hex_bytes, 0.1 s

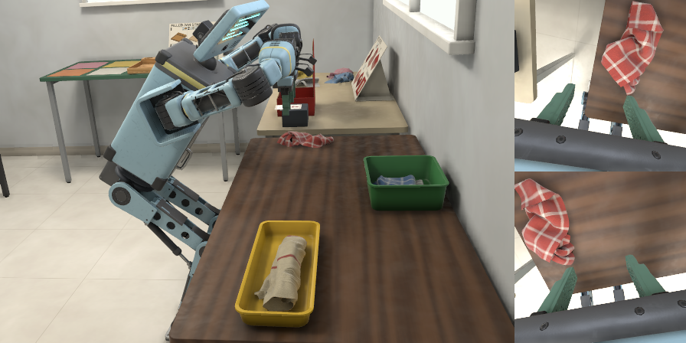R 76 477 1862, 0 100 0, -12 0 -99, 70. L 105 479 2047, 1 100 0, -14 1 -99, 70. Base. Camera 645, -2 35 93, 100 6 0

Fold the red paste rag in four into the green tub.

80E7F58067FE80E7C76D27FB7F38008008007F26DD800800800
